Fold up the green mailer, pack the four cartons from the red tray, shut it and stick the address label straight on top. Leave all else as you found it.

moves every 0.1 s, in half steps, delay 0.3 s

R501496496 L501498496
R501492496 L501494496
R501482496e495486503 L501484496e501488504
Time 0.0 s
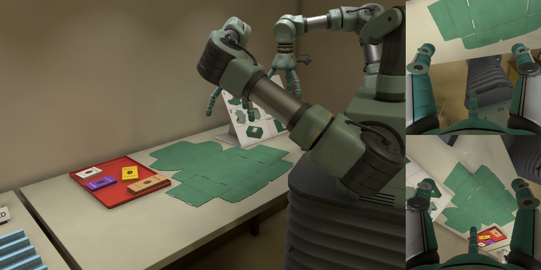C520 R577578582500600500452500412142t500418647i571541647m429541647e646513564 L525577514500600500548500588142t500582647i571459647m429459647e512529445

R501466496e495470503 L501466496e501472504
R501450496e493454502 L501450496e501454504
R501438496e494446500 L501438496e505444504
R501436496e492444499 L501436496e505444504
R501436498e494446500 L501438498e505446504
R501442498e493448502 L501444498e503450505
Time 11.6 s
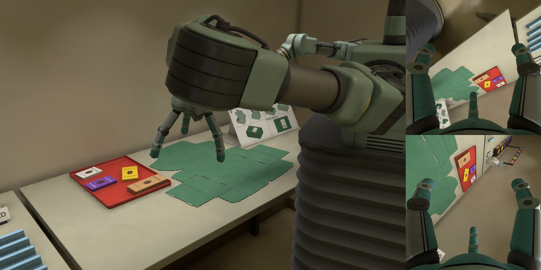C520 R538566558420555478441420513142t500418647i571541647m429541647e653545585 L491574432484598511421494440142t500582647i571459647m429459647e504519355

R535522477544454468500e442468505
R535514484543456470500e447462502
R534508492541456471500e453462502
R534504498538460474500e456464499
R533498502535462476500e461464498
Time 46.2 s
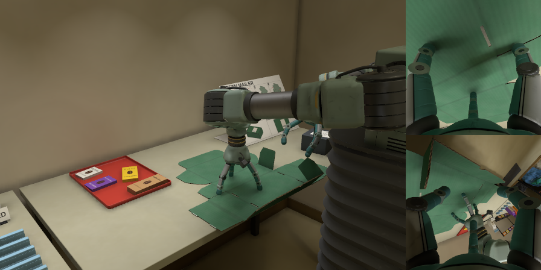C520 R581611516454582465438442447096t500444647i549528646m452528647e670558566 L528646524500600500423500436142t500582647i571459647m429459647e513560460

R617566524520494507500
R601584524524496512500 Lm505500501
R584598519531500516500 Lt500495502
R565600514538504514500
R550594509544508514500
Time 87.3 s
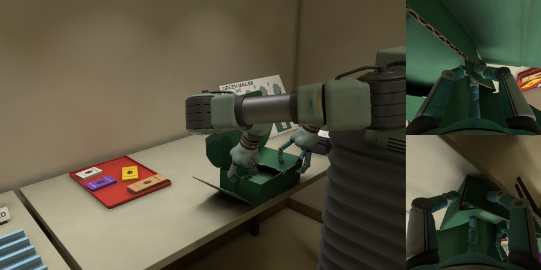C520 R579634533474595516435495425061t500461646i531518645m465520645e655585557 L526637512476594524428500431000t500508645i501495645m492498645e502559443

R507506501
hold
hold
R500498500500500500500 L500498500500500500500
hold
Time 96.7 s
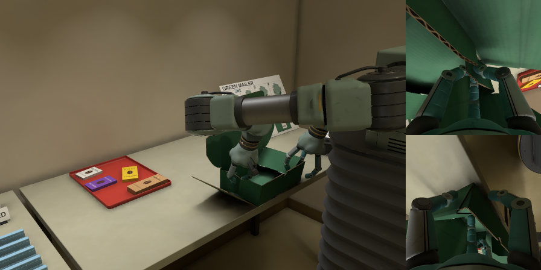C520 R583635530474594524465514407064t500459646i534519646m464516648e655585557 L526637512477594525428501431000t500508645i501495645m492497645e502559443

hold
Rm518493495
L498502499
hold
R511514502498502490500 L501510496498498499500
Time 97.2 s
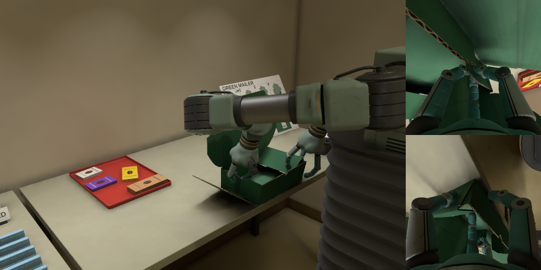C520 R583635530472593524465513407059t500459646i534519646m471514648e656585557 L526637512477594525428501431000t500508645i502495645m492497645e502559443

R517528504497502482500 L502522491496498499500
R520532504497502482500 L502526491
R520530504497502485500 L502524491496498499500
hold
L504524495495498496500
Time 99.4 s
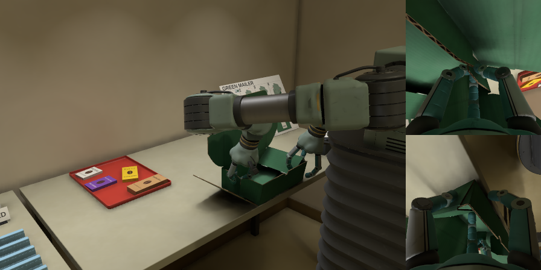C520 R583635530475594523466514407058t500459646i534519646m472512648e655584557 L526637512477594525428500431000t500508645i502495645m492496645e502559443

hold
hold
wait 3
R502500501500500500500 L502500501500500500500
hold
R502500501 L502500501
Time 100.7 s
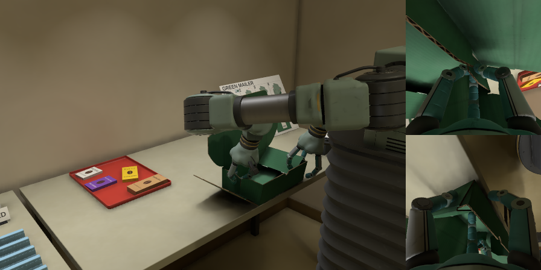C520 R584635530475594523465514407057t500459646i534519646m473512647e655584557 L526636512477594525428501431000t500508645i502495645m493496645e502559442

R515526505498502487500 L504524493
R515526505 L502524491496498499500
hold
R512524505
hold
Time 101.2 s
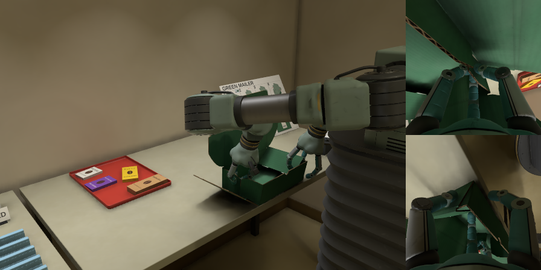C520 R584636530477595523465514407058t500459646i534519646m472511647e654583557 L526637512477594525428500431000t500508645i502495645m492496645e502559443

hold
R504514511491510498500m515495497 L502524494
R495506515485516503500i500501500m509498499
R490500521478522507500t500499500i501501500m499504500
R485492521477524509500i502501501m491508501
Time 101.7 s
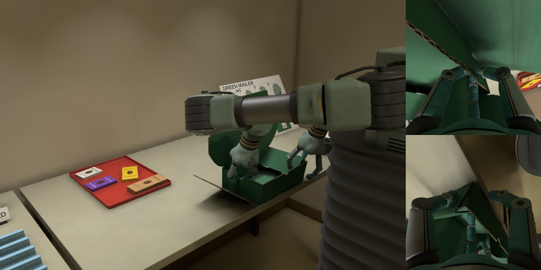C520 R584636530477595523465514407058t500459646i534519646m471511646e655584557 L526637512476594525428500431000t500508645i502495645m492496645e502559443

R482486521477524512500i502501501m488507501
R479478516475524513500m490505500
R478476513475522513500
R480476511478522513500m499500500
R484482510485514511500m501499500
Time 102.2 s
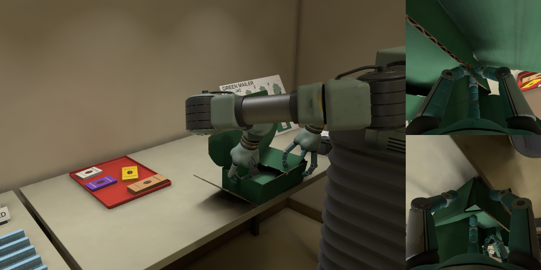C520 R582635533473595513453499412065t500458646i536521647m467520647e659584558 L526637512476594524428500431000t500508645i502495645m492496645e502559443

R490488505492508506500
Ri496500499
hold
Ri494500499
R498498499
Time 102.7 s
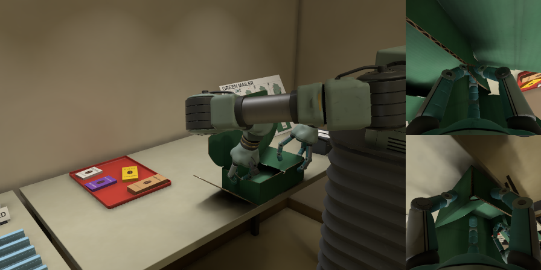C520 R578631535466594503443482420070t500458646i540521647m463521647e663583558 L526637512476594524428500430000t500508645i502495645m492496645e502559443

Ri493501499
Rt500504501i497501500m504498500
Rt500511501i499501500m511494500
R500500500t500508500m511494500
R504502495502506501500t500498500m511494500
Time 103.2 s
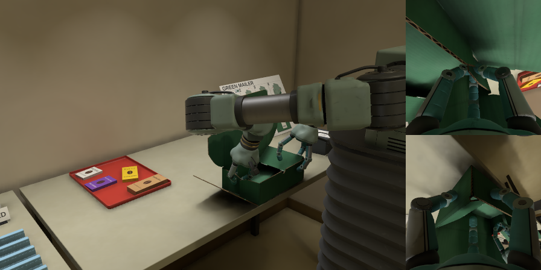C520 R578631535466594503442482420070t500458646i539521647m463521647e663583558 L526637512476594524428500430000t500508645i502495645m492496645e502559443

R508504491505512504500t500497499i499500500m511494500
R515506489508516507500m511494500
R516506490509518505500m511493500
R512510492509514492500t500506499i494497499m505496497
R505516494510508477500t500508499i492495499m507495495
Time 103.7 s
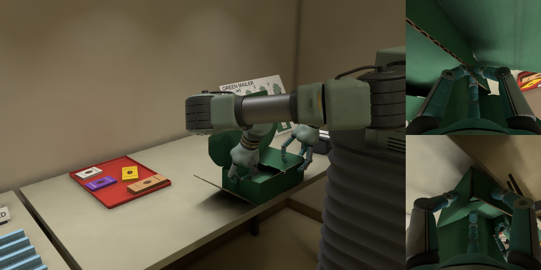C520 R579632535465593507439483422058t500459647i540522647m479512647e664583558 L526637512476594524428500430000t500508645i502495645m492496645e502559443

R501518496510504467500
R500518497510502467500i495497499
R505516497514492478500m503497498
R510514498518480489500
R513514500515468495500e508516494
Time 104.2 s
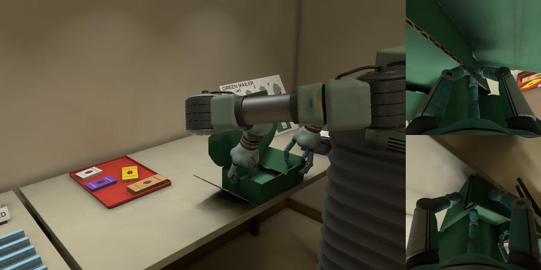C520 R581634534476596516433495426045t500466646i534519646m484510645e658583558 L526637512476594524428500430000t500508645i502495645m492496645e502559443

R514514502511464494500e514516493
R513514503509464492500
R511512502507470492500
hold
R506506502501492496500
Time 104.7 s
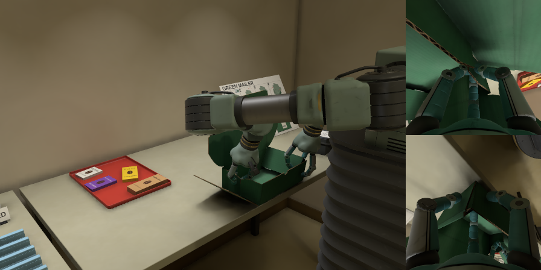C520 R583637534480596522444507417044t500467646i532518645m483511645e654583557 L526637512476594525428500431000t500508645i502495645m492496645e502559443

hold
hold
R500498500500500500500 L500498500500500500500
hold
L500500500
hold
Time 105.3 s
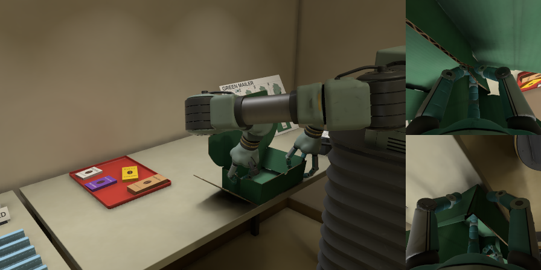C520 R584638534480595522456511411045t500467646i532518645m481512646e655584557 L526637512476594525428500431000t500508645i502495645m492496645e502559443

hold
hold
hold
hold
R506502500502498501500 L501516496498498499500
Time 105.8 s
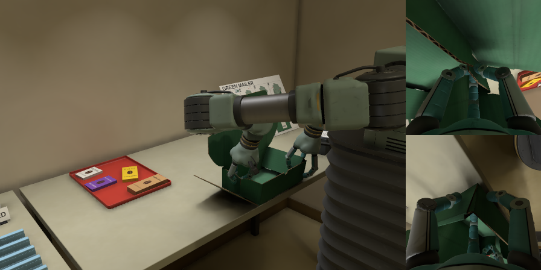C520 R583638534480595522456511411045t500467646i532518645m482512646e655584557 L526637512476594525428500431000t500508645i502495645m493496645e502559443

R508506499503494500500 L502526491497498497500
R511508502504488498500 L502526491
R511508502504484495500
R513508500504484495500
R513508500 L501526493495498496500
R514506499500494497500
R514504499
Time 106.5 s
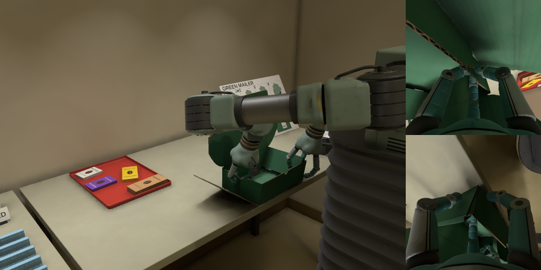C520 R584638534479595523461513409046t500467646i532518645m480511646e656584557 L526637512476594525428500431000t500508645i502495645m492496645e502559443

R513504500
hold
R508504499
hold
hold
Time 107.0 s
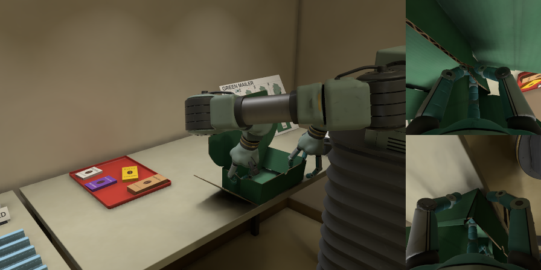C520 R586638534478595523466515407049t500467646i532518645m476512647e658584557 L526637512477594524428500430000t500508645i502495645m492496645e502559443

hold
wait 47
R500500503496508499500
R492496506491518498500t500499500m506498498
R487492510489524498500t500497501i500501501m498503499
R482490511487526497500t500496501m492504499
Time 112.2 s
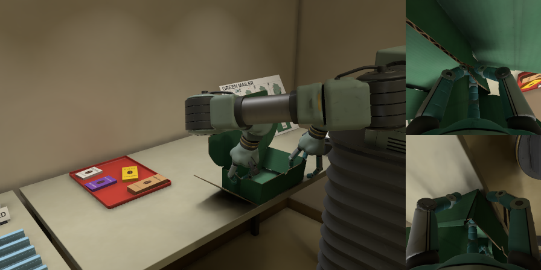C520 R586638534478595523466515407049t500467646i532518645m475513647e658584557 L526637512477594524428500430000t500508645i502495645m492496645e502559443

R481488510489526498500m490503500
R481488507489526498500m491502500
R486490504m494501500
R490494502496510499500
hold
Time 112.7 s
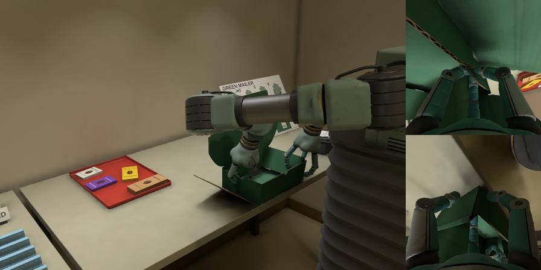C520 R585637535482597519454509412055t500464647i532519646m472518646e655582558 L526637512477594524428500430000t500508645i502495645m492496645e502559443

Ri498500500
Ri497500500m501499500
Rt500505500i499501500m503499500
R494498500t500512500m510495500
R492498501500498500500t500512500m500501500
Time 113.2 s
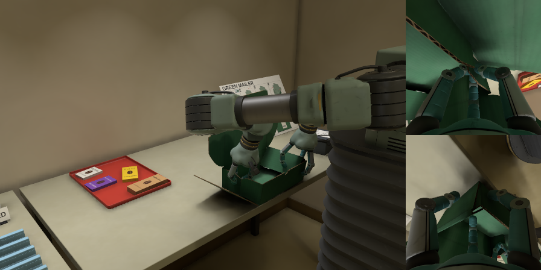C520 R583636536485597517446506416062t500463647i534518647m465520647e653580558 L526637512477594524428500430000t500508645i502495645m492496645e502559443

R496500499502494501500t500513500m498501500
R500502497504492501500t500513500i498501500
R504504495504490501500t500504498i491497498m508495498
R507506492504490501500t500511493i480489493m521488493
R508506491503490500500t500519488i470481487m531482487
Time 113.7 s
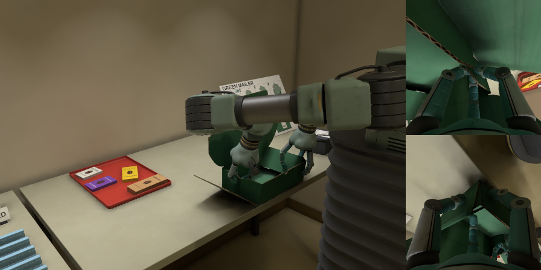C520 R582636536485597517447506416053t500475647i536519647m467519647e653580558 L526637512477594524428500430000t500508645i502495645m492496645e502559443

R509506492503490500500t500522487i473482487
R508502494504490501500t500525488i479484490m514490494
R508502494504490501500t500525488i482482490m506493498
R508504494506490500500t500522489i486482492m503495499
R509506492504492498500t500523487i486480490m507492496
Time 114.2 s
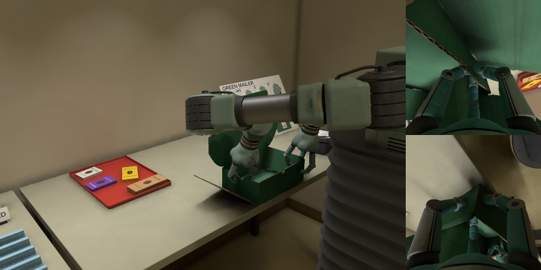C520 R583637536483597518452508413028t500480645i523515644m486510641e655582558 L526637512477594524428500430000t500508645i502495645m492496645e502559443

R509506492504492498500i487482491m509491495
R509508492504490498500i488485492m510490494
R511508494504490498500i489488493
R512508492504490498500
R514510493504492498500t500521487i492488494m512490493
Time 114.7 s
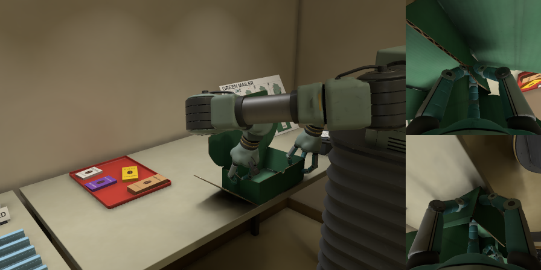C520 R585637535481596521459511410021t500483645i519508642m484510643e657582558 L526637512477594524428500430000t500508645i502495645m492496645e502559443

R512510492504492498500
R511508494i494490495m515490491
hold
R508508494500498497500i494493497m517490491
hold
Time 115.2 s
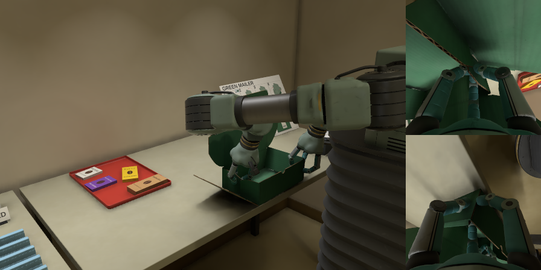C520 R586638535478595523465514407019t500486643i517505641m481508644e659583558 L526637512477594524428500430000t500508645i502495645m492496645e502559443

Rt500518489i495493497m517489490
hold
hold
L494502492497502497500t500489494i487510490m514508491
L488482492t500501500i499500500m501500500
Ri496494497m517488489 L487470494497502497500t500501500i501500500m499500500
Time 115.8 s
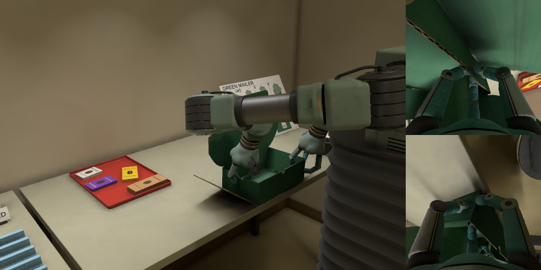C520 R587638535478595523467515407019t500487643i516504641m480508644e659583558 L526637512477594524428500430000t500508645i502495645m492496645e502559443

L491460498t500502500i501499500m498499500
L497448497t500502499i501499498m497500499
L500438500
L512430508500500497500i500500499
L526430519502502491500t500499500i502499500
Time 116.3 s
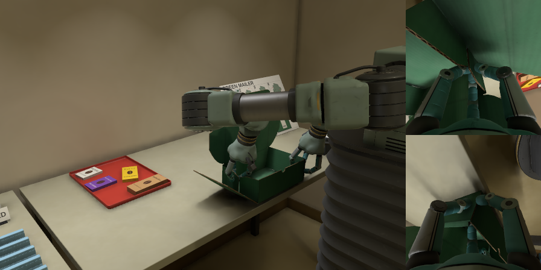C520 R587638535478595523467515407018t500488642i517504641m480508643e660583558 L524633511479595523427500431005t500511645i505493646m491493646e501556441

L553440540511508475500t500501501i506499501m499499501
R504504498 L575456560518512458500i506499501
L591470578524514447500t500502501i505500501m499499501
Ri496494498m517487489 L599480590530514444500t500502501i503500501m499499501
L601488597533514446500i502500501
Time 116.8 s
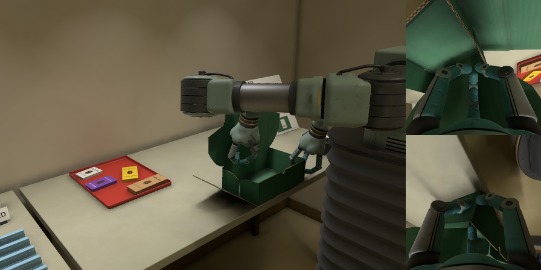C520 R587638534478595523467515407018t500489642i518504641m480508643e659583558 L530619516487596526426508433009t500513645i508492645m488494645e500548442

L600492604534512448500
L597496605536512449500
L594500602537510450500
L585506591535508456500
Ri495495498m517485488 L578512581531506464500
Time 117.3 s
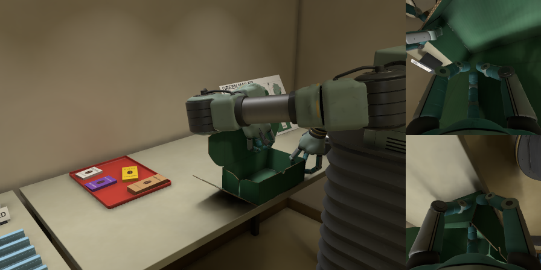C520 R587638535478595523467515407018t500489642i518504641m481508643e659583558 L552616536527585545432550447013t500515646i512492646m488493646e504559446

L572516567529506469500
L564518555525504474500
Ri494497498 L542514536517502483500
hold
R503504497 L506500502504500498500
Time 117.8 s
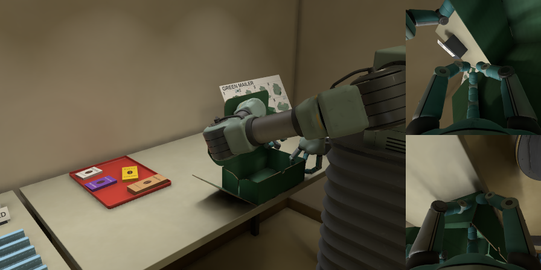C520 R587638535478595523467515407018t500489642i519503642m481508643e659583558 L568617554551563559447577464013t500515646i512492646m488493646e514578453

Lm499500500
Rt500514491m517484487
Rt500510495i496499499m515485489 L504498498t500496500i497502500m503502500
Rt500507497i500501501m511487492 L514504502500504500500i496503500m504502500
Rt499505498i502503502m509490494 L526512507500508500500t500495500i496503500m504502500
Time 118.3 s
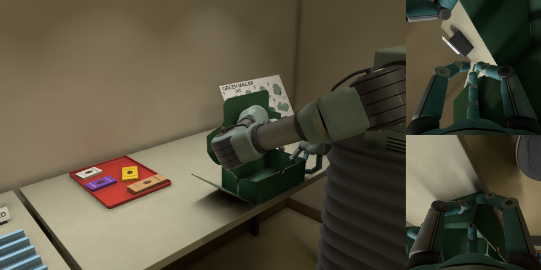C520 R587638535478595523467515407018t500490641i519504642m481508643e659583558 L574619559556554563452583471013t500515646i512492646m487493646e519585455

Rt499504498i503504502m507492495 L523520507500508500500t500495500i496503500m504503500
Rt499503499i503504502m506494497 L513524503t500495500i496503500m504503500
Ri494503498 L504528498t500495500i495503500m504503500
Rt500502499i494502497m505495497 L501532496t500498499i498501499m502501499
Rt500506499i493499497m508494497 L501534496t500496498i494504497m506503497
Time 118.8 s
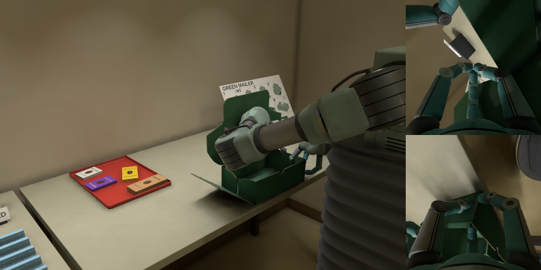C520 R587638535478595523467515407020t500489642i521507644m481508643e659583558 L577621560558554561451583473002t500508647i508495647m492495647e522586457

Ri499499500m507495498 L503544497t500497498i493505496m507505496
Rt499506499m506496498 L503552497
Rt499506498i501499501 L503558497
Rt499506497i500498500m505498498 L501562496i494508496m506507496
Ri497500500m504499499 L501564496t500504501
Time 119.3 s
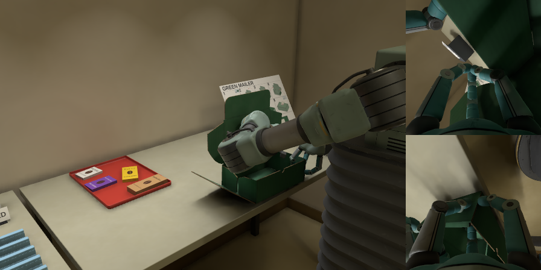C520 R587638534479595523467515407018t500488644i517509642m480507644e660583558 L577624560558554561451583473000t500501645i507493648m493493648e524588457

Rt499509497i497499500m503499500 L502560494t500508503i494509496m506509496
Ri497499499 L501558493m506510496
Ri497498498m501500500
Rt500508496i497497498
Rm501500500 L501558493i494511496m506511496
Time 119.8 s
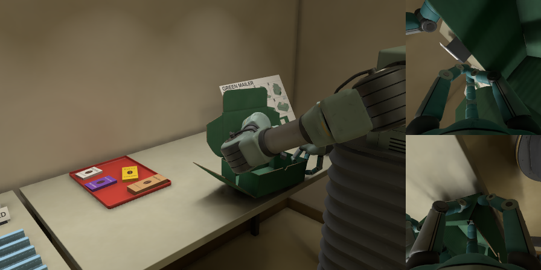C520 R588638535479595523467515407016t500488645i517508644m485505643e660584558 L577626561557555561450582473008t500493641i507488649m492488649e525589458

Ri498497498 Li495511497m505510497
Lt500512504i496511497
R497502503500500500500i498497499 Li496511497m505510497
Lt500513505i496511497m505510497
Rt500509496m500499500
Rm500499500
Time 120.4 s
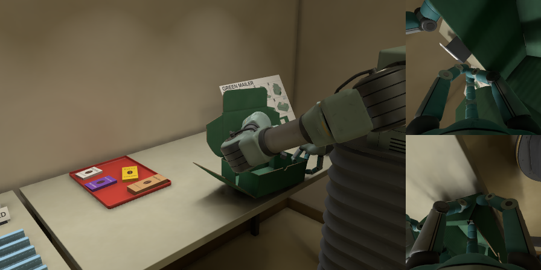C520 R588638535479595523466516407015t500488645i517505642m485505643e660584558 L577626561557555561450582472011t500492641i508486650m491487650e525589458

hold
Rt500506497 Lt500524515
Ri497498498 Lt500524516
Rt500514493i489493494m508494496 L502530491
Rt500520488i482489488m516490491 L504506493
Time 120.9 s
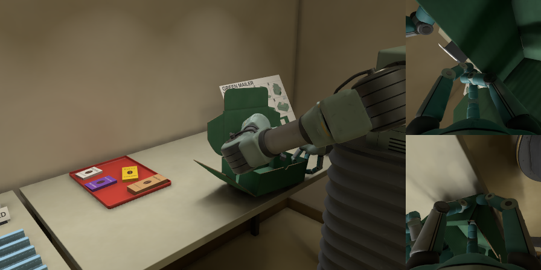C520 R588639535479595524466516407015t500489645i517505643m484506644e660583558 L577627561557555561450582472007t500481631i507496648m493496648e525590458

R496500499m516490490 L504484493t500523515
Rt500521488i481488488m517489490 L504466495
Rt500520488i481488487 L505458497
Rt500518489 L505456497
L502468494i495497499m505497499
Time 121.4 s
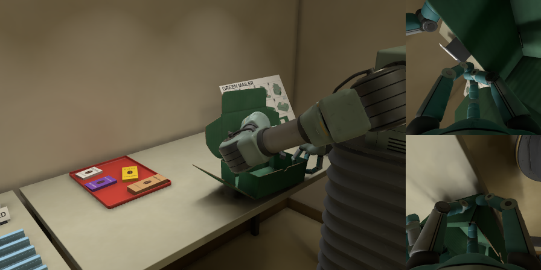C520 R588639535479595523466515407011t500491644i516505642m486506643e660583558 L577626561557556560450582472002t500489637i508498648m492499647e524589458

hold
hold
hold
hold
Ri482487487
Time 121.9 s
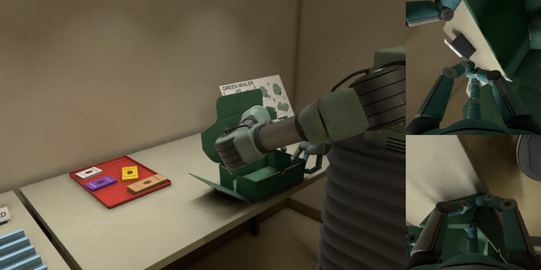C520 R588639535479595523467515407010t500492644i515504642m485506644e660583558 L577620560558554561451583473001t500492639i509500648m491501648e522586457

hold
L501496496
L502496494
hold
hold
hold
hold
Ri482486486
hold
hold
hold
hold
hold
hold
Rt501518489i482486485m516490490
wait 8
Rt501518489i482485485m516490491
hold
L500502503500502500500
L499510510
L500520513500504500500
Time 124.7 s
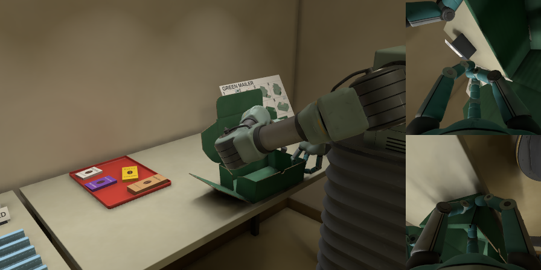C520 R588639535479595523466515407010t500492644i515504641m485506644e660583558 L578620560558554561451583473001t500492639i509500648m491501648e522586457

L499526507500502500500
L500530500
L501532496
L503534497
L500542497
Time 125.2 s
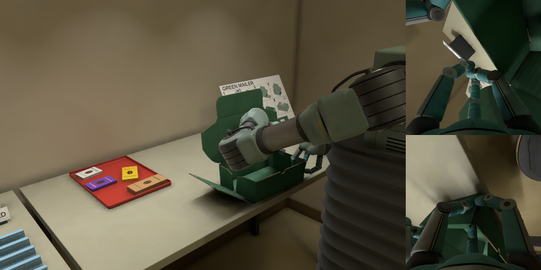C520 R588639535479595523466515407010t500493644i515504641m485506644e660583558 L577623562559554559451583474001t500492639i509500648m491501648e524588459

Rt501515490i485488487m514492492 L501546498
Rt501517489i483487486m517491490
Rt501518489m517490490
Rt501518489
Rt501518489
